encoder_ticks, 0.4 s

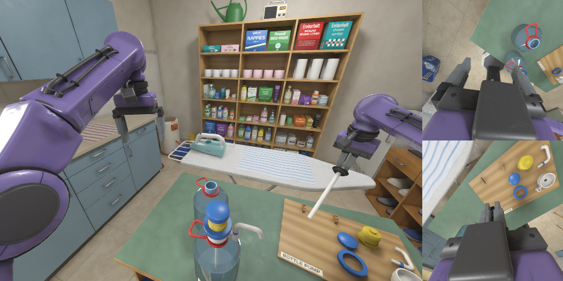R joints 148 58 40 69 -30 -119 99, 524 -523 318, 10 -7 -99, -85 -52 -5, 11. L joints 136 -6 22 23 51 -150 77, 574 132 449, 0 0 -100, 0 -100 0, 94. Torso joints 713. Base. Camera 142 -12 640, 89 -11 -44, -12 -99 0
3734,2712,2504,2829,1710,689,3174,11,3600,1978,2293,2310,2623,340,2926,94,713,0,0,2048

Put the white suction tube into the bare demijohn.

3765,2699,2638,3009,1592,776,2971,0,3598,1977,2294,2305,2627,334,2931,94,712,0,0,2048
